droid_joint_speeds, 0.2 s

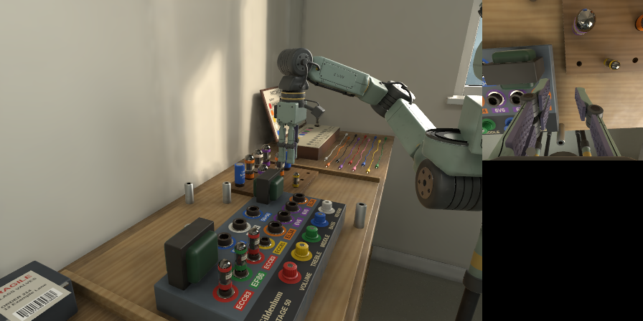R joints 69 108 -62 114 -61 106 -122, 602 -44 175, 0 1 -100, -7 -100 -1, 36. Torso joints 608. Base. Camera 339 727 432, 45 -83 -32, -88 -47 -1

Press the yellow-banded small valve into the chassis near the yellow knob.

[0.44, 0.03, -0.20, -0.18, -0.12, -0.07, -0.83, 0.70, 0.002, 0.000, 0.000, 0.00]
